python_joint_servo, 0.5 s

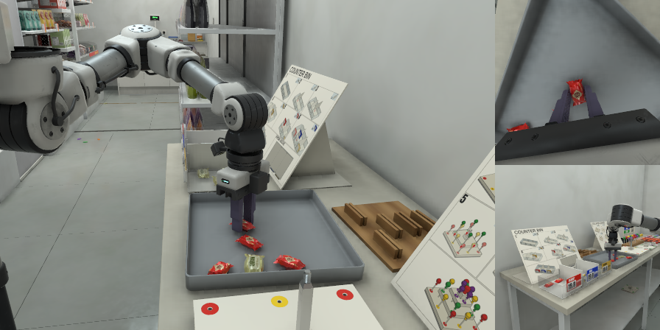R joints -50 105 98 131 83 75 -15, 591 -87 869, 0 1 -100, 90 44 0, 27. Torso joints 614. Base. Camera 274 -707 1247, 44 83 -35, 89 -46 2
arm.servo_j([-0.877, 1.839, 1.703, 2.285, 1.447, 1.306, -0.259])
arm.gripper.move(0.027)
torso.move(0.614)
base.move(0.000, 0.000, 0.000)

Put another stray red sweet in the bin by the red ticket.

arm.servo_j([-0.956, 1.885, 1.557, 2.273, 1.320, 1.388, -0.163])
arm.gripper.move(0.024)
